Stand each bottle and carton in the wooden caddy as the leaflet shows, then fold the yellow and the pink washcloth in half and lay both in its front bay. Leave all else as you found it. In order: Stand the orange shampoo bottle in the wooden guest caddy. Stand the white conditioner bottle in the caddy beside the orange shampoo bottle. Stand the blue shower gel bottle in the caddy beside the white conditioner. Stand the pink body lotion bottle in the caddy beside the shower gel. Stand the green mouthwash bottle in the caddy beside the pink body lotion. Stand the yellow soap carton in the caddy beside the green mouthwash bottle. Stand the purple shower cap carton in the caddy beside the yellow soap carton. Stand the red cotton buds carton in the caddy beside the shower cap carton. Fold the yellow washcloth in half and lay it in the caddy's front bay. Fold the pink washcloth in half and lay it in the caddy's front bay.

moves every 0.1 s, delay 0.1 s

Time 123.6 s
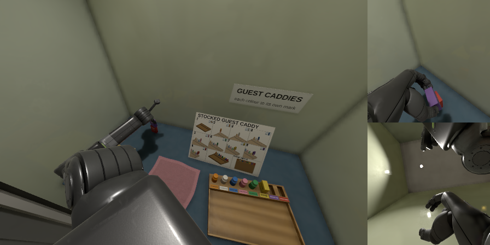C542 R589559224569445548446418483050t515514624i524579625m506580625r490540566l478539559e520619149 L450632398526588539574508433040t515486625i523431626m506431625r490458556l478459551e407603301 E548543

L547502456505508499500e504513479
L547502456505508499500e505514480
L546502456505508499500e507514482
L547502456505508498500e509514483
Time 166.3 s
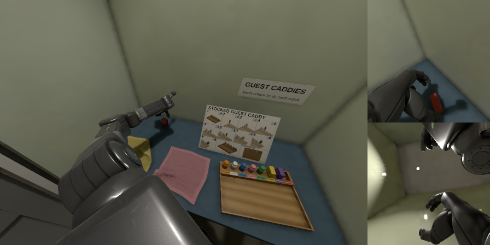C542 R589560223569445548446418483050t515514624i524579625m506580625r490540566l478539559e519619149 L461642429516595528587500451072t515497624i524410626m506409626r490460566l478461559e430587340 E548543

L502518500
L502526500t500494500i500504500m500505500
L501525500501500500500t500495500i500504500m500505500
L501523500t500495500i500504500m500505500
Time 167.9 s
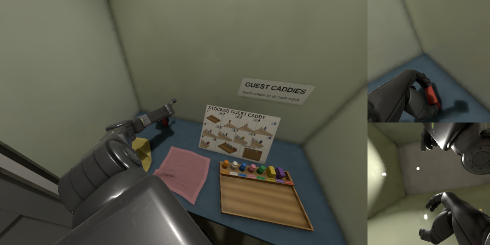C542 R589560223569445548446418483050t515514624i524579625m506580625r490540566l478539559e519619149 L462655430516594529587500451040t515482625i524427625m507427625r490460564l479461558e434593338 E548543

Lr500500497
Li500505499r500500497l501500498
L502492500r500500497l500500498
L502479500
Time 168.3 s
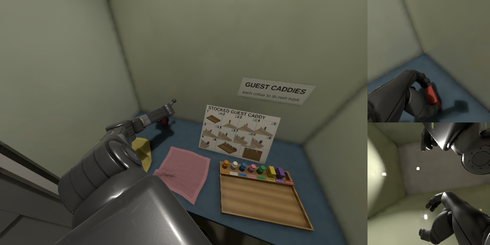C542 R589560223569445548446418483050t515514624i524579625m506580625r490540566l478539559e519619149 L462655430516594529587500451040t515482625i524427625m507428626r490460561l479460555e434593338 E548543

L506467494500501500500r500499497l500500498
L514462484500505500500e480480501
L525468472500508500500t500490498r500499497l500499498e478481498
L534477463500511500500e481484497
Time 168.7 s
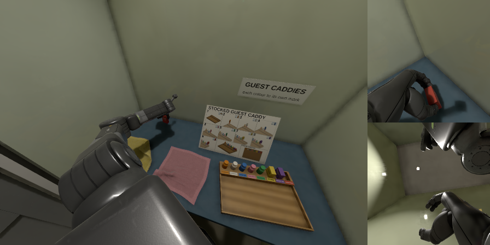C542 R589560223569445548446418483050t515514624i524579625m506580625r490540566l478539559e519619148 L465644426517594529585500448040t515482625i524427625m507428626r490459558l479460553e430589339 E548543

L538486458499513500500
L540488456499514500500r499499499l500499499
L540489457499513500500
L541489456499513500500
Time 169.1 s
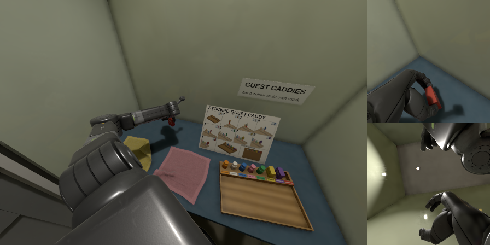C542 R589560224569445548446418483050t515514624i524579625m506580625r490540566l478539559e519619149 L480638408522594525575500433040t515482624i524427625m507428626r490458556l478458551e423584337 E548543

L540489457500513500500
L540489457500514500500e502503500
L540489457500513500500e505506501
L541488458499513500500e510509502
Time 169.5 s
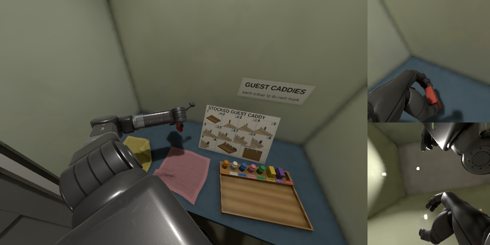C542 R589560224569445548446418483050t515514624i524579625m506580625r490540566l478539559e519619149 L495634392525594521562501422040t515482624i524427625m507428626r490458556l478458551e424586337 E548543

L543488460499514500500
L545488463499514500500
L547488466500514500500
L550488470500514500500
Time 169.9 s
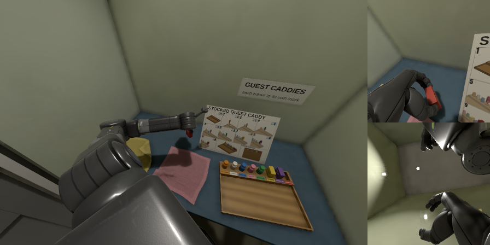C542 R589560224569445548446418483050t515514624i524579625m506580625r490540566l478539559e519619149 L509630379528595516549500413040t515482624i524427625m507428626r490458556l478458551e429590338 E548543

L552487476500514500500
L555487480500514499500e542515507
L556487486500514499500
L556488490500514500500
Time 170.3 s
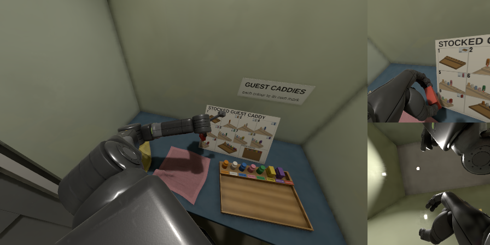C542 R589560224569445548446418483050t515514624i524579625m506580625r490540566l478539559e519619149 L528625369531594511532500405040t515482624i524427625m507428626r490458556l478458551e443598339 E548543

L552489494499513500500
L545491497500511500500
L531493500500507500500
L516496500
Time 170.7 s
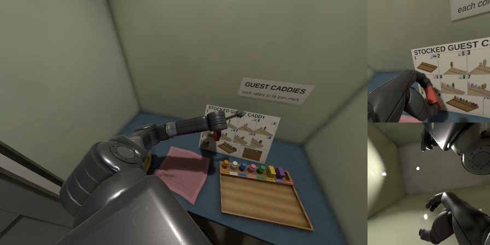C542 R589559224569445548446418483050t515514624i524579625m506580625r490540566l478539559e519619149 L546621367532595506517500401040t515482624i524427625m507428626r490458556l478458551e459600341 E548543

hold
L500500500
hold
hold
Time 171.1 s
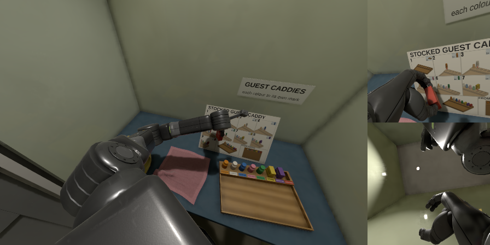C542 R589559224569445548446418483050t515514624i524579625m506580625r490540566l478539559e519619149 L549621367532594505516500401040t515482624i524427625m507428626r490458556l478458551e462600341 E548543

hold
hold
L500500501
hold
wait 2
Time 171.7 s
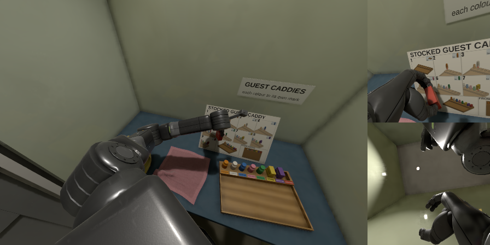C542 R589559224569445548446418483050t515514624i524579625m506580625r490540566l478539559e519619149 L549621367532594505516500401040t515482624i524427625m507428626r490458556l478458551e462600341 E548543

hold
B499493500
B498481499
B496467498
R505501494 B495455496
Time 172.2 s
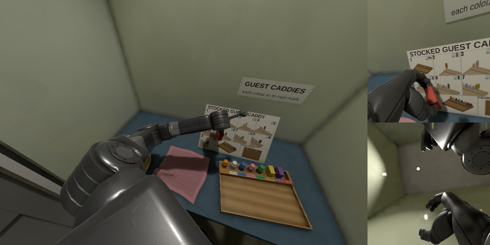C543 R589559223568445548446418484050t515514624i524579625m506580625r490540566l478539559e520619147 L549621366533594505516500401040t515482624i524427625m507428626r490458556l478458551e463600339 E548543

B494446496
B493440496
B492439496
B493442496
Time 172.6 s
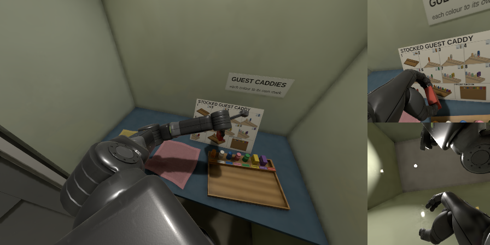C542 R589560223569445548446417483050t515514624i524579625m506580625r490540566l478539559e520619146 L549620367532595505516500401040t515482624i524427625m507428626r490458556l478458551e464600339 E548543

B494448496
B495456497
B496466498
B498480499
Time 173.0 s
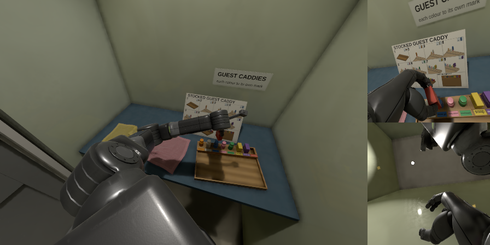C542 R589560224569445548446418483050t515514624i524579625m506580625r490540566l478539559e519619149 L548620368532595506516501401040t515482624i524427625m507428626r490458556l478458551e462600341 E548543

hold
hold
hold
hold
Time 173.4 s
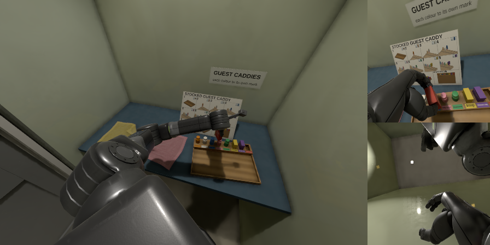C542 R588559224569445548446418483050t515514624i524579625m506580625r490540566l478539559e518619150 L548621368532595506516500401040t515482624i524427625m507428626r490458556l478458551e461600342 E548543

hold
hold
hold
hold
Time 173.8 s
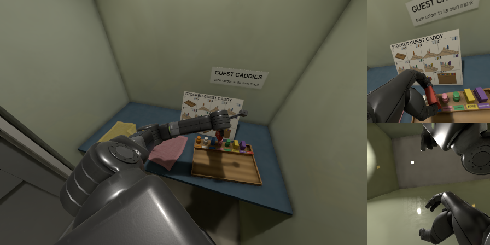C542 R589559224569445548446418483050t515514624i524579625m506580625r490540566l478539559e519619149 L549621367532594505516500401040t515482624i524427625m507428626r490458556l478458551e462600341 E548543

hold
L513503501500502500500
L527507502500504500500
L543511502500507500500
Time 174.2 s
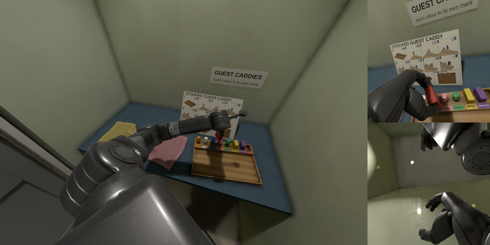C542 R589559224569445548446418483050t515514624i524579625m506580625r490540566l478539559e519619149 L551621367533594505514500401040t515482624i524427625m507428626r490458556l478458551e466601341 E548543

L551513502500508500500
L555514502500509500500
L555514502500509500500
L555515503500509500500e541495493
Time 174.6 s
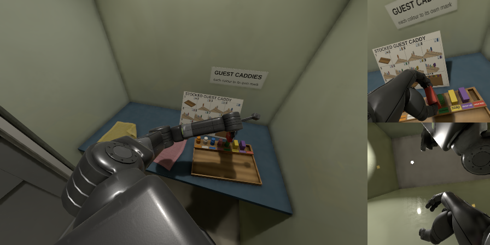C542 R589559224569445548446418483050t515514624i524579625m506580625r490540566l478539559e518619149 L567626368532595502505500400040t515482624i524427625m507428626r490458556l478458551e476602339 E548543

L555514503501509499500e541493492
L555515503501509499500e542491490
L553516502500509499500
L545521502500507499500
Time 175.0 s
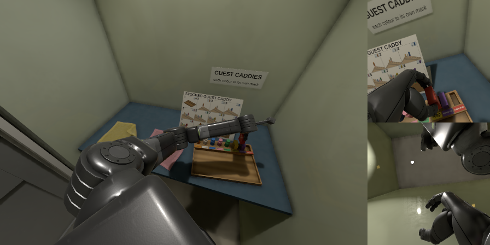C542 R589560224569445548446418483050t515514624i524579625m506580625r490540566l478539559e518619149 L590632369532595497492500400040t515482624i524427625m507428626r490458556l478458551e496599335 E548543

L535527501500506499500
L520529501
L509527501
L502518501
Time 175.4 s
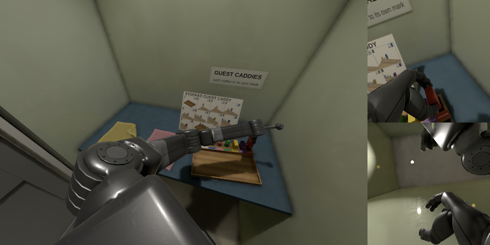C542 R589560224569445548446417483050t515514624i524579625m506580625r490540566l478539559e518619149 L601641369532594495485500401040t515482624i524427625m507428626r490458556l478458551e504598331 E548543

hold
hold
hold
hold
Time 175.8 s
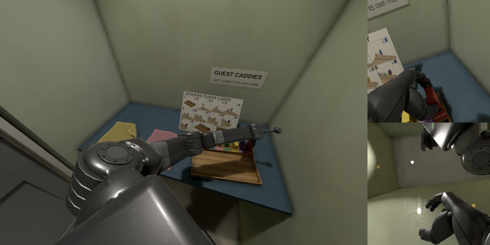C542 R589560224569445548446418483050t515514624i524579625m506580625r490540566l478539559e518619149 L602646369533594495485500401040t515482624i524427625m507428626r490458556l478458551e505599329 E548543

hold
hold
L498499500
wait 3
L502500502498501503500i500503500m500506498r500499500
L504501503496502506500
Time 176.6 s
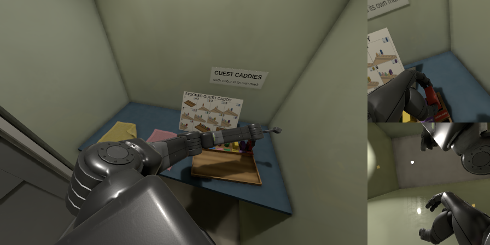C542 R589560224569445548446418483050t515514624i524579625m506580625r490540566l478539559e518619149 L602646369533594495485500401040t515482624i524427625m507428626r490458556l478458551e505599329 E548543

L504501503494501505500
L502503502493500503500
hold
hold
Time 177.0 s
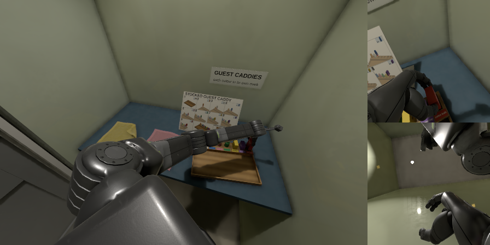C542 R589560224569445548446417483050t515514624i524579625m506580625r490540566l478539559e518619149 L603647369527595488484492402040t515482624i524427626m507428626r490457556l478458551e509596329 E548543

L499499501
hold
hold
L499500500500500499500
L498500501500500498500
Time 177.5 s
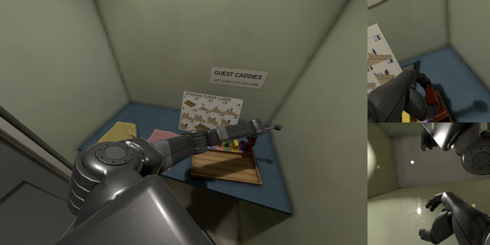C542 R589560224569445548446418483050t515514624i524579625m506580625r490540566l478539559e518619149 L603647370527595487484491402040t515482624i524427626m507428626r490457556l478458551e509595329 E548543

L498501501499500497500
L499501501
L499502500
L500502500
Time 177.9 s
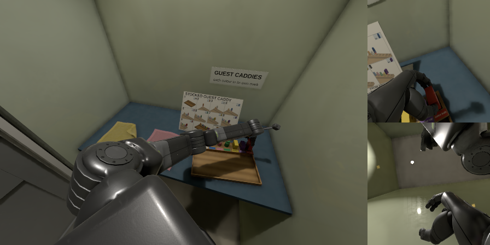C542 R589560224569445548446418483050t515514624i524579625m506580625r490540566l478539559e518619149 L602647370530594486484491402040t515482624i524427626m507428626r490457556l478458551e508597329 E548543

L500502501
L500499500
L499500500
hold
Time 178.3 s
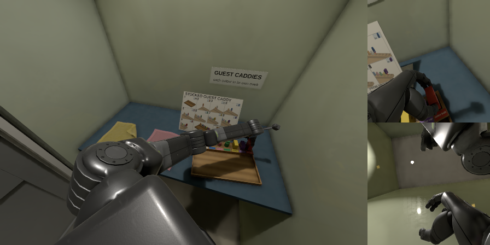C542 R589560224569445548446418483050t515514624i524579625m506580625r490540566l478539559e518619149 L602647370530594486484490402040t515483624i524427626m507428625r490457556l478458551e508597329 E548543

hold
hold
L500500500
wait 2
L501499499500499501500
L502499499
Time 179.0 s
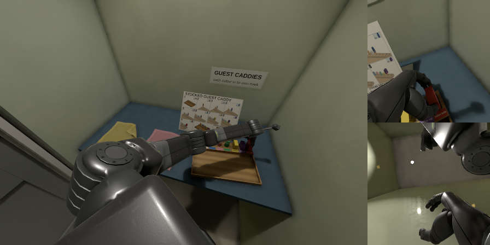C542 R589560224569445548446418483050t515514624i524579625m506580625r490540566l478539559e518619149 L602647370530594486484490402040t515483624i524427626m507428625r490457556l478458551e508597329 E548543

hold
L501500501
L500501501
hold
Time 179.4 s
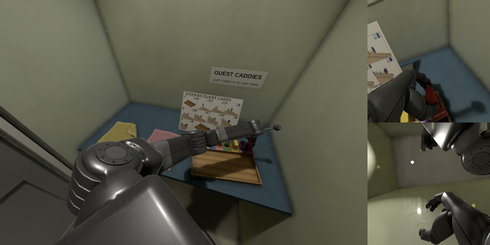C542 R589560224569445548446418483050t515514624i524579625m506580625r490540566l478539559e518619149 L603648369529595486485490402040t515483624i524427626m507428625r490457556l478458551e509596328 E548543

L499502501
hold
L500500500
hold
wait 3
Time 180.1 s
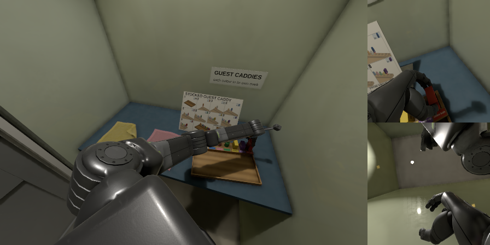C542 R589560224569445548446418483050t515514624i524579625m506580625r490540566l478539559e518619149 L603648369529595486485490402040t516483624i524427626m507428625r490457556l478458551e509596328 E548543

hold
L499499500
L499498500
hold
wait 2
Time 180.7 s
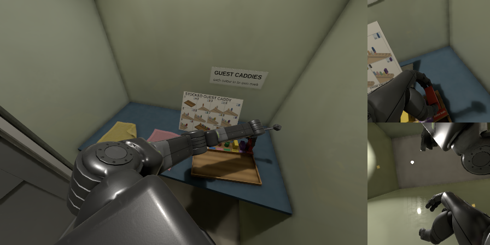C542 R589560224569445548446418483050t515514624i524579625m506580625r490540566l478539559e518619149 L603647369529595486485490402040t515483624i524427626m507428625r490457556l478458551e509596328 E548543

L501498500
hold
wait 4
L500500501501501500500
L500501501
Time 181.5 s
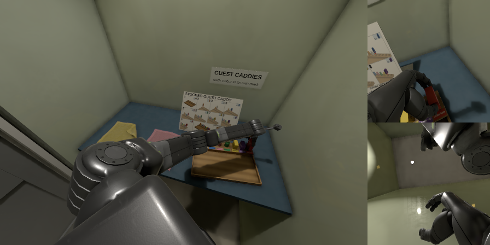C542 R589560224569445548446418483050t515514624i524579625m506580625r490540566l478539559e518619149 L603647369529595486485490402040t515483624i524427626m507428625r490457556l478458551e509596328 E548543

L500502501
L500502501
L500501501
L500501501501500499500
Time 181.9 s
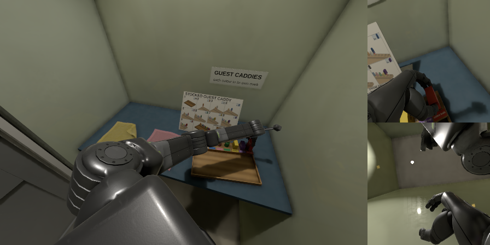C542 R589560224569445548446418483050t515514624i524579625m506580625r490540566l478539559e518619149 L603648370529595487484491402040t515483624i524427626m507428625r490457556l478458551e509596328 E548543

L500501500502500499500
L499503499503500499500
L498503497504500499500
L498505497504500499500
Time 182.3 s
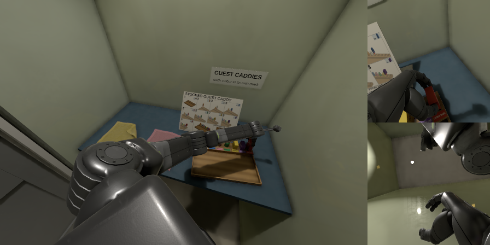C542 R589560224569445548446418483050t515514624i524579625m506580625r490540566l478539559e518619149 L603648370530595489484493402040t515483624i524427626m507428625r490457556l478458551e509597328 E548543

L498505497504500498500
L499505498504500498500
L499506498503500498500
L500506499
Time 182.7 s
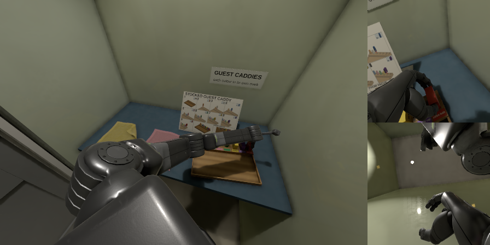C542 R589560224569445548446418483050t515514624i524579625m506580625r490540566l478539559e518619149 L603651369532595494484499401040t515483624i524427626m507428625r490457556l478458551e506600327 E548543

L499506500
L499505500
L500504500
L500503500
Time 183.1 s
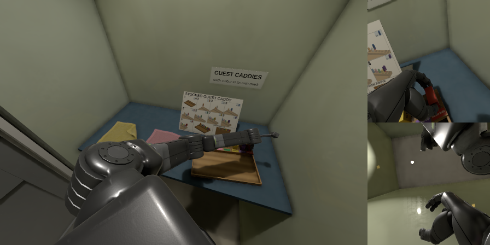C542 R589560224569445548446418483050t515514624i524579625m506580625r490540566l478539559e518619149 L603653369533594495484501401040t515483624i524427626m507428625r490457556l478458551e506601327 E548543

L500503500
hold
hold
L500499500
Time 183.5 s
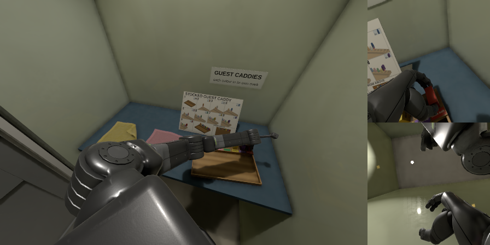C542 R589560224569445548446418483050t515514624i524579625m506580625r490540566l478539559e518619149 L603654369533594495484501401040t515483624i524427626m507428625r490457556l478458551e506601326 E548543

hold
hold
L500500501
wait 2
L500499500t501494499m499504499
Lt500499500i500501500m500501500
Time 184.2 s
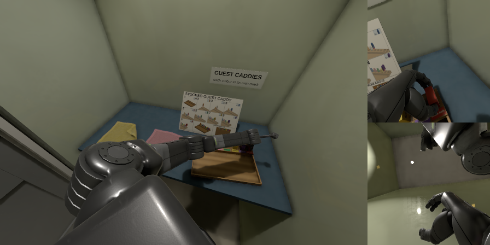C542 R589560224569445548446418483050t515514624i524579625m506580625r490540566l478539559e518619149 L603654369533594495484501401040t515483624i524427626m507428625r490457556l478458551e506601326 E548543

L500498501t500501500i500499500m500499500
Lt500501500i500498500m500498500
L499497501t500501500i500497500m500498500
Lt500502500i500497500m500497500
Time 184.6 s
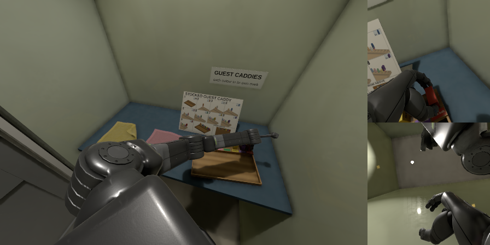C542 R589560224569445548446418483050t515514624i524579625m506580625r490540566l478539559e518619149 L603653369533594495484501401044t515485624i524426626m507426625r490457556l478458551e506601326 E548543

L500498500t500506500i500492500m500492500r500501502l500501501
L500497500t500508500i500490500m500489500r500500504l500500503
L500487500t500505500r500501504l500501504
L498477500500501500500l501503504
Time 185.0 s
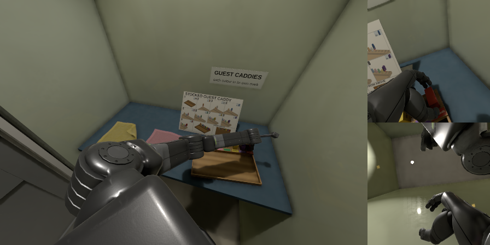C542 R589560224569445548446418483050t515514624i524579625m506580625r490540566l478539559e518619149 L603653369533594495484501401060t515491624i524416626m507416626r490458559l478459553e506601327 E548543

L490470502501505502500r500503504l501502504
L481470503503510503500r500502504l501501504
L472477505503515504500r500501504
L468485505503517504500
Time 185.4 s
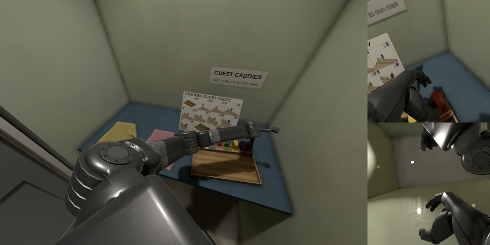C542 R589560224569445548446418483050t515514624i524579625m506580625r490540566l478539559e518619149 L598642369530595495476503403063t515492624i524414626m507414625r490460564l479461559e501600331 E548543

L466491506503518505500
L467491506504519505500
L467491505504519505500e462491519
L468491505503518505500e463488518
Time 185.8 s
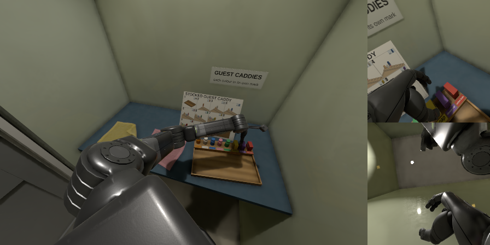C542 R589560224569445548446418483050t515514624i524579625m506580625r490540566l478539559e518619149 L584638371521597494451505413063t515492624i524414626m507414625r490460565l479461559e483599340 E548543

L473492504503515504500r500500501
L479494504502512503500
L488497502501507502500
hold
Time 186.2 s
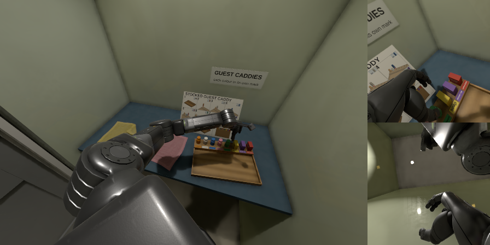C542 R589560224569445548446418483050t515514624i524579625m506580625r490540566l478539559e519619149 L575636373516598494437505423063t515492624i524414626m507414625r490460566l479461559e474595344 E548543

hold
hold
hold
hold
L501500500
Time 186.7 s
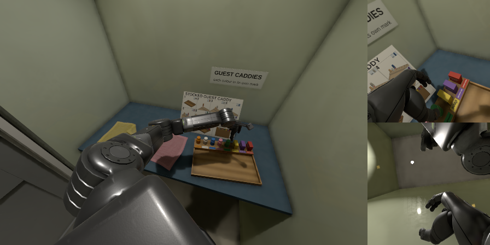C542 R589560224569445548446418483050t515514624i524579625m506580625r490540566l478539559e518619149 L575636373516598493437505423063t515492624i524414626m507414625r490460566l479461559e474595344 E548543

hold
hold
L501499500
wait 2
B500501502
B499503509
B497507519
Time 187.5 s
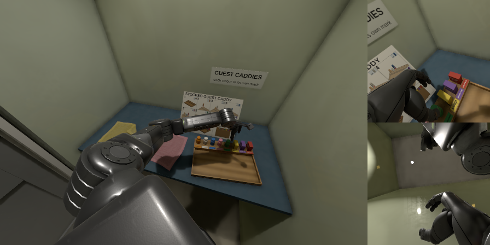C542 R589560224569445548446418483050t515514624i524579625m506580625r490540566l478539559e518619149 L575636373516598493437505423063t515492624i524414626m507414625r490460566l479461559e474595344 E548543

B496511530
B495515540
B493517549
B492520557
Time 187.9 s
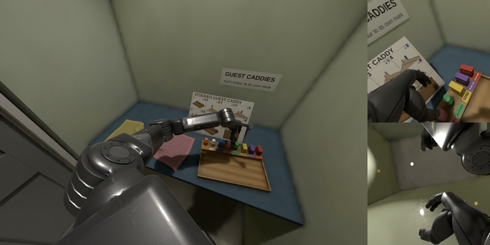C542 R589560224569445548446417483050t515514624i524579625m506580625r490540566l478539559e518619149 L575636373516599493437505423063t515492624i524414626m507414625r490460566l479461559e474595345 E548543

B491523565
B490525571
B488527577
B488528580
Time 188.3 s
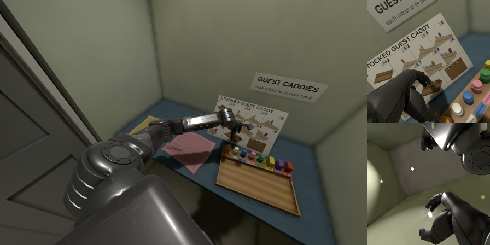C542 R589560224569445548446417483050t515514624i524579625m506580625r490540566l478539559e518619149 L575636373516599493437505423063t515492624i524414626m507414625r490460566l479461559e473595344 E548543

B487529582
B487530583
B487530584
L500499499 B488529583
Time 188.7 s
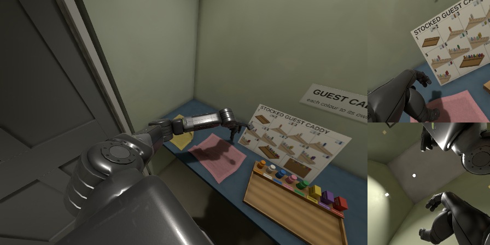C542 R589560224569445548446418483050t515514624i524579625m506580625r490540566l478539559e518619148 L575636373516598493437505423063t515492624i524414626m507414625r490460566l479461559e474595344 E548543

B488528580
B489527577
B489525571
B490523565
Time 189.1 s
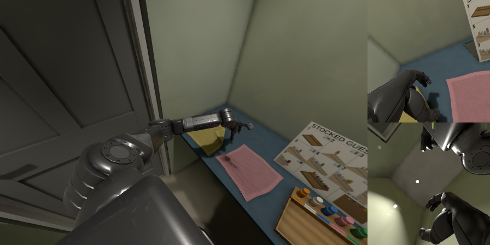C542 R589560224569445548446418483050t515514624i524579625m506580625r490540566l478539559e519619150 L575636373516598493437505423063t515492624i524414626m507414625r490460566l479461559e470595344 E548543

B492520557
B494517549
B495514539
B496511530
